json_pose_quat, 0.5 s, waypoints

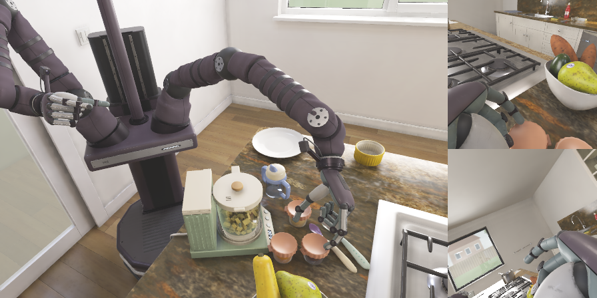R 458 -47 328, 24 95 -20, 90 -14 41, 82, tips 15 -25 137, 15 109 141, 7 35 80, -9 32 70, -22 32 63. L 804 381 71, 18 -59 -79, -96 -29 0, 53, tips 15 6 140, 15 -89 141, 7 -35 80, -9 -32 70, -23 -32 62. Camera 1159 102 627, -79 19 -59, 28 96 -7
{"right": {"position": [0.458, -0.047, 0.328], "rotation": [0.274, -0.492, -0.597, -0.572], "gripper": 0.082, "thumb": [0.015, -0.025, 0.137], "index": [0.015, 0.109, 0.141], "middle": [0.007, 0.035, 0.080], "ring": [-0.009, 0.032, 0.070], "little": [-0.022, 0.032, 0.063]}, "left": {"position": [0.804, 0.381, 0.071], "rotation": [0.195, 0.760, -0.562, 0.262], "gripper": 0.053, "thumb": [0.015, 0.006, 0.140], "index": [0.015, -0.089, 0.141], "middle": [0.007, -0.035, 0.080], "ring": [-0.009, -0.032, 0.070], "little": [-0.023, -0.032, 0.062]}}

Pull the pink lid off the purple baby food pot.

{"right": {"thumb": [0.015, -0.024, 0.137], "middle": [0.006, 0.035, 0.080]}, "left": {"position": [0.829, 0.376, 0.060], "ring": [-0.009, -0.033, 0.069]}}
